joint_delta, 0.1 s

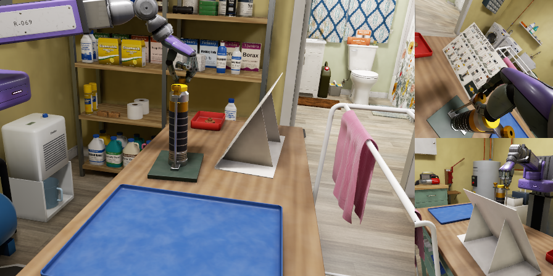R joints -24 99 42 -2 -62 3, 620 265 285, 0 0 -100, 93 36 0, 20, tips 16 30 121, 23 65 123, 7 65 123, -8 31 75, -17 31 67. Torso joints 705. Base. Camera 908 -838 503, -17 92 -34, 98 19 5

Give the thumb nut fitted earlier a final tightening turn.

R480500501427489621484t501519493i499490498m499488496r500499497l501499496 B500500500
